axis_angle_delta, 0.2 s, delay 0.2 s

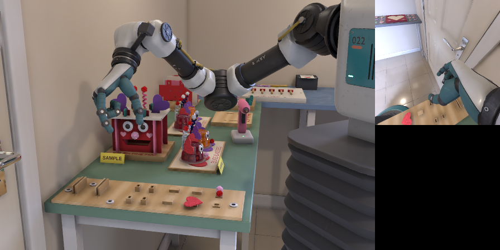R 465 -286 208, -15 48 -86, 98 16 -8, 37, tips 15 11 124, 15 83 125, 6 44 74, -10 40 66, -21 39 59. Base. Camera 737 517 434, -45 -85 -27, -88 47 0

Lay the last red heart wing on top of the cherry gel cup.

position: -6.8 2.6 -8.2; rotation: -0.07 -0.17 0.98 26.1; thumb: 0.0 0.0 0.0; index: 0.0 0.0 0.0; middle: 0.0 0.0 0.0; little: 0.0 0.0 0.0
